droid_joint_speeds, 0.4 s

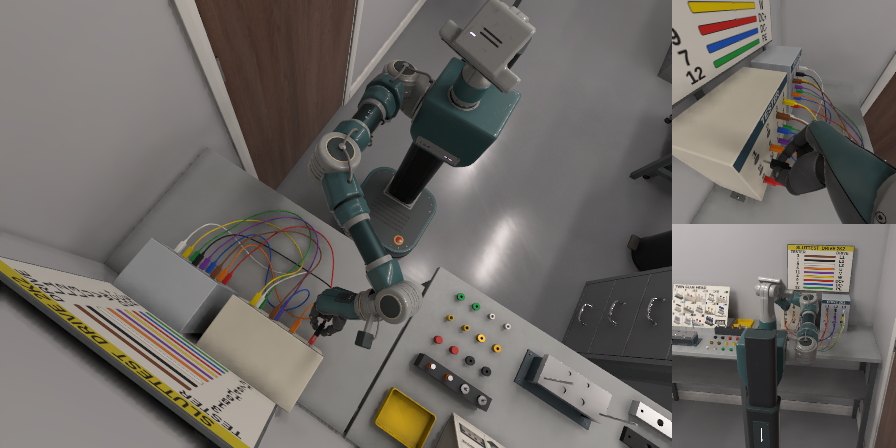R joints 106 2 -98 63 -116 106 -23, 690 11 178, 56 5 -83, -2 -100 -8, 1, tips 16 36 124, 16 59 125, 7 45 63, -10 43 56, -22 42 51. Torso joints 598. Base. Camera 704 -1 1003, -28 -11 -95, -55 84 6

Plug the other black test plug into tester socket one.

[-0.01, -0.06, -0.01, -0.16, -0.02, -0.06, -0.09, 1.00, 0.000, 0.000, 0.000, 0.000, 0.000, 0.000, 0.000, 0.000, 0.000, 0.000, 0.000, 0.000, 0.000, 0.000, 0.000, 0.000, 0.000, 0.000, 0.000]
